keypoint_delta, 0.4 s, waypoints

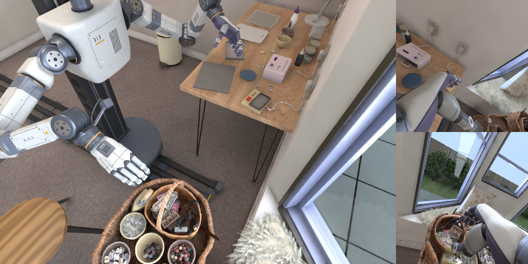R -175 622 344, 41 91 -2, 71 -33 -63, 56, tips 14 11 124, 21 82 125, 4 82 125, -12 83 122, -27 85 109. L 130 569 887, -12 49 -86, -95 -32 -5, 96, tips 15 12 123, 21 -106 124, 4 -106 125, -13 -107 122, -28 -104 102. Base. Camera 1591, 0 79 61, 100 0 0

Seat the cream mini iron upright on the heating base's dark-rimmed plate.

R493545481484502487486509502t500500499i500500500m500500500r500500500 L500500500
